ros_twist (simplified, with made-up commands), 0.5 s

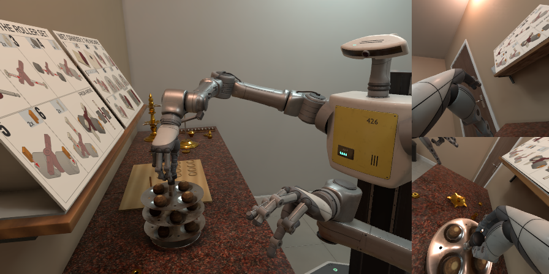R 734 -208 214, 0 0 -100, 74 67 0, 31, tips 15 28 134, 26 75 136, 6 74 136, -11 44 70. L 722 213 237, 89 2 -46, -44 -23 -87, 104, tips 9 10 133, 25 -111 135, 7 -113 136, -11 -44 71. Base. Camera 1027 575 558, -46 -85 -27, -87 49 -5

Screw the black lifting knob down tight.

right_twist: {linear: {x: -0.002, y: 0.003, z: -0.001}, angular: {x: 0.00, y: 0.00, z: -1.85}}
right_gripper: {position: 0.014}
right_thumb: {thumb_x: 0.003, thumb_y: 0.026, thumb_z: -0.008}
right_index: {index_x: -0.001, index_y: -0.017, index_z: -0.004}
right_middle: {middle_x: 0.000, middle_y: -0.016, middle_z: -0.006}
right_ring: {ring_x: 0.000, ring_y: 0.000, ring_z: -0.008}
left_twist: {linear: {x: 0.000, y: 0.000, z: 0.000}, angular: {x: 0.00, y: 0.00, z: 0.00}}
left_gripper: {position: 0.104}
left_thumb: {thumb_x: 0.000, thumb_y: 0.000, thumb_z: 0.000}
left_index: {index_x: 0.000, index_y: 0.000, index_z: 0.000}
left_middle: {middle_x: 0.000, middle_y: 0.000, middle_z: 0.000}
left_ring: {ring_x: 0.000, ring_y: 0.000, ring_z: 0.000}
cmd_vel: {linear: {x: 0.000, y: 0.000}, angular: {z: 0.000}}
